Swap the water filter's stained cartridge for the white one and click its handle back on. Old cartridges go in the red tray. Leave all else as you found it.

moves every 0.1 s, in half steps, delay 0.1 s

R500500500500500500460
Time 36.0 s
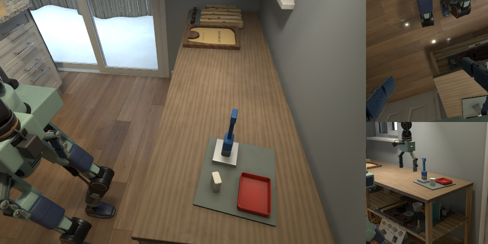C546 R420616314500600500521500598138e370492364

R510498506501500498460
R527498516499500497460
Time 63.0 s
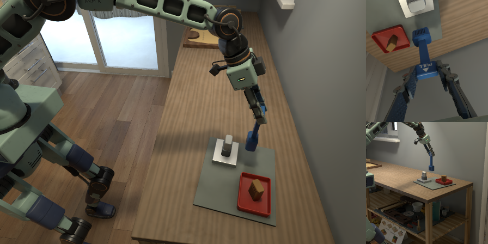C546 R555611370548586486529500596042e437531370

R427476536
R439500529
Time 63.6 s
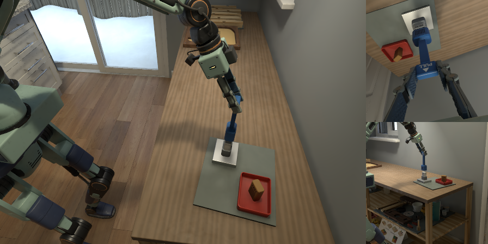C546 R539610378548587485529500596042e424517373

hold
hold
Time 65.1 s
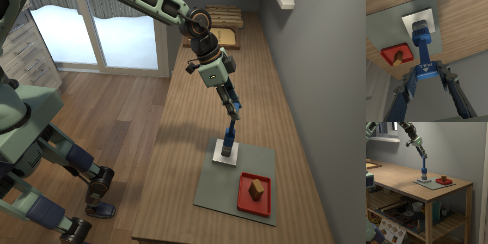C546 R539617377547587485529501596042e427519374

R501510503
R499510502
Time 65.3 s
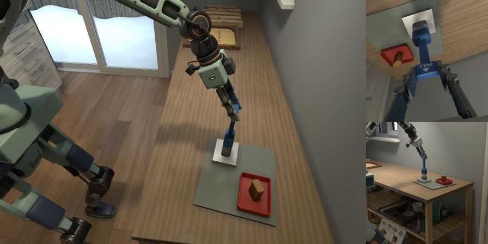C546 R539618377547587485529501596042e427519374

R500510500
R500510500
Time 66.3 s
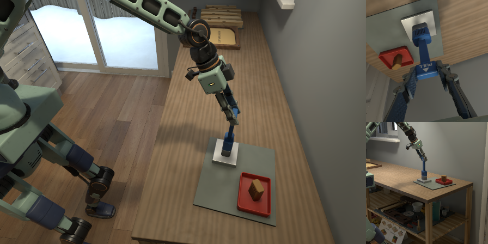C546 R539623377548587485529501596042e429521375

R500528500
R501532498
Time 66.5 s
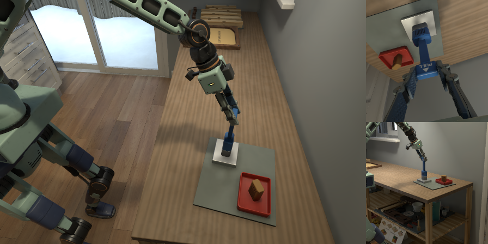C546 R539623377548586485529500596043e429521375

R502536501
R502540501
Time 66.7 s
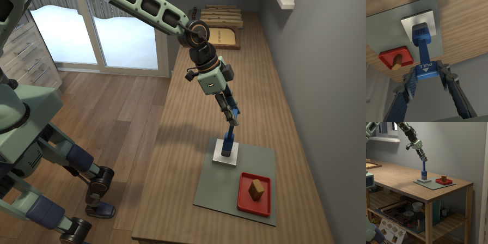C546 R539623377548586485529500596043e429521375

R502546501
R502550501
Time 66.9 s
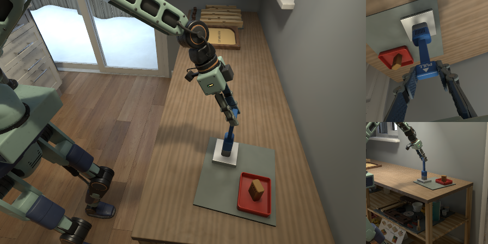C546 R539623377549586485529500596043e429521375

R506506501499500502500
R504506500
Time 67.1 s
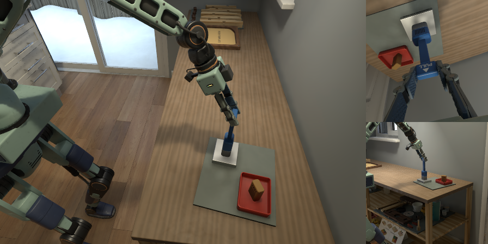C546 R539623377549586485529500596043e429521376

R503506502501500503500
hold
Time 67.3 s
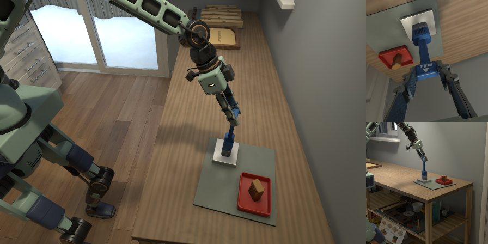C546 R539623377549586485529500596042e428521375

hold
hold
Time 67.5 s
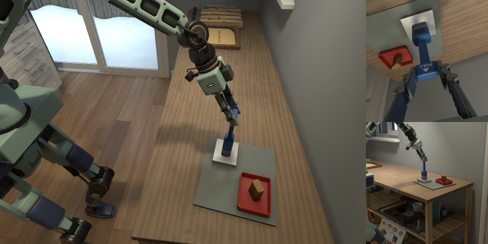C546 R539623377549586485529500596042e428521376

R499504502
R499502502500500504500
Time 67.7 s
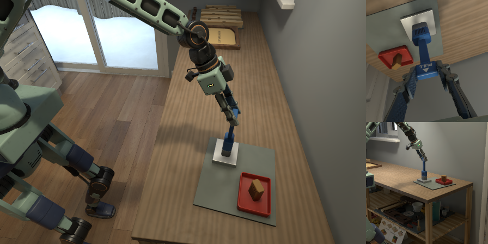C546 R539623377549586485529500596042e428521376

hold
hold
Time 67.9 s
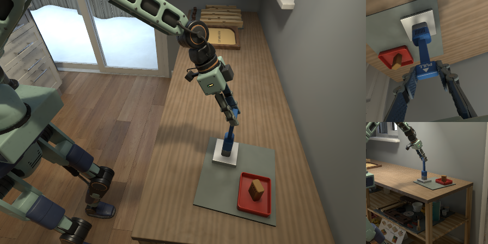C546 R539623377549586485529500596043e428521376

hold
R501502503499500502519
hold
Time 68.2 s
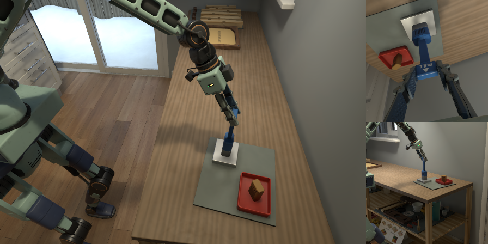C546 R539623377549586485529500596042e428521376

R502502501
hold
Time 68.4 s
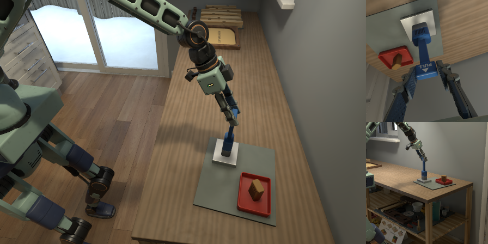C546 R539623378549586485529500596050e428521376

hold
hold
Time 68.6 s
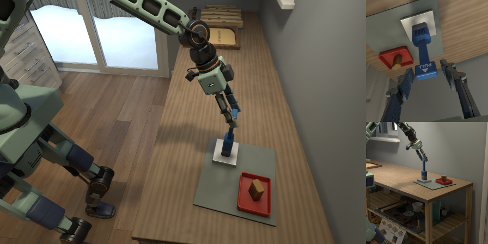C546 R539623377548586485529501596062e428521376

R495494501
R488480504
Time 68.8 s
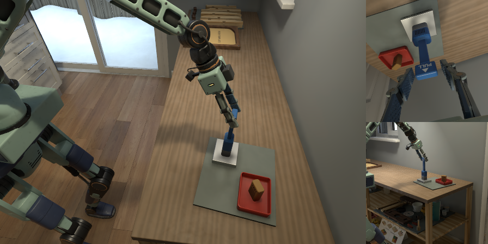C546 R539623377548586485529501596062e428521376

R477458507500498500528
R466438510
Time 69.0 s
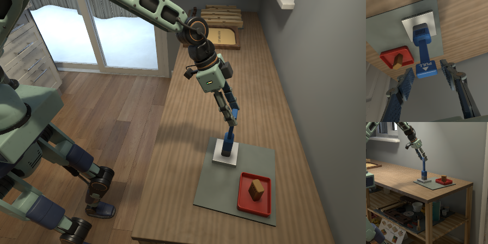C546 R538620378548586485529501596062e427520376

R458426512
R459424515
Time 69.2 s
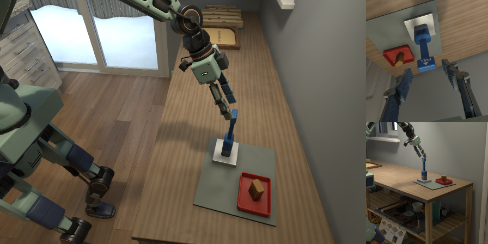C546 R534613379548586485529501596074e423515376

R465434512
R473452507
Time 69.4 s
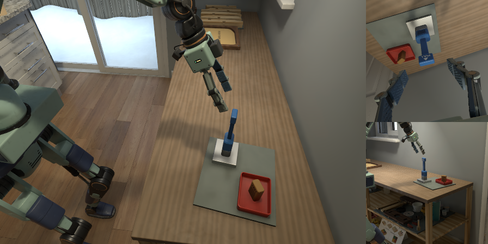C546 R529605381549586485529500596090e417510376

R484474504
R493490503
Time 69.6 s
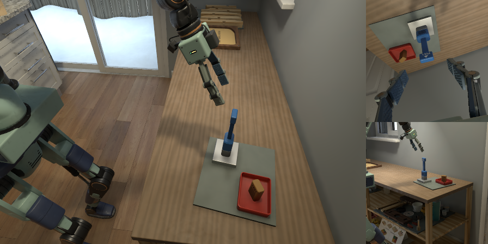C546 R527601381548586485529500596090e413507376

hold
hold
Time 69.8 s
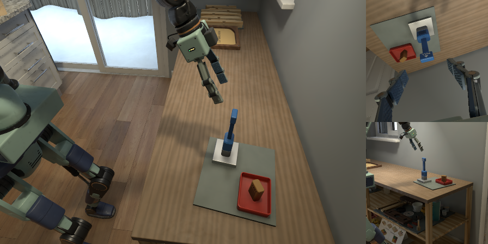C546 R526599382548586485529501596090e411507376

hold
hold
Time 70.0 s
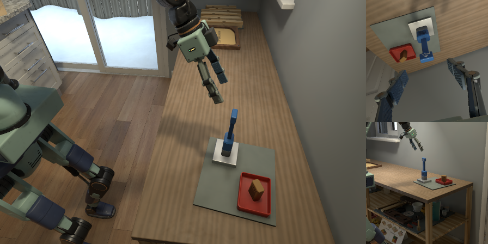C546 R526600382548586485529501596090e412507376

hold
hold
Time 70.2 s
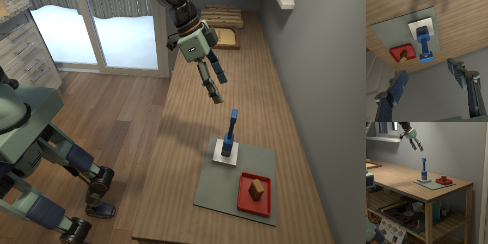C546 R526600382548586485529501596090e412507376

hold
hold
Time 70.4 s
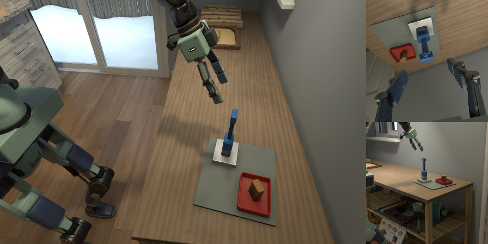C546 R526600382548586485529501596090e412507376

hold
hold
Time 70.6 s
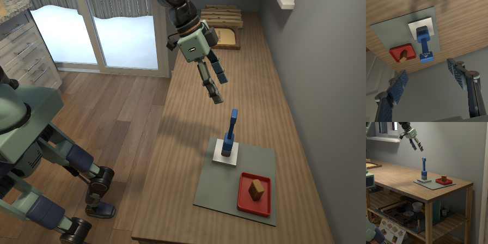C546 R526600382548586485529501596090e412507376

done
